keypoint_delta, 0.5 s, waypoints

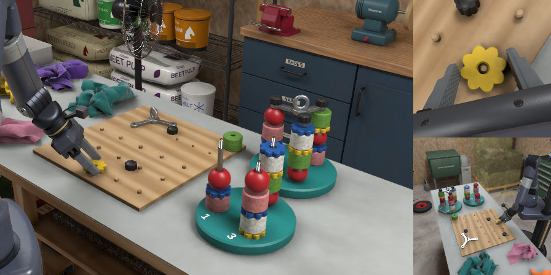R -261 689 1183, 60 80 7, 13 0 -99, 62. Base. Camera 719, 2 45 89, 100 -4 0

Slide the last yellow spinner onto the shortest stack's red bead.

R501486500502500485498500514 B500500500
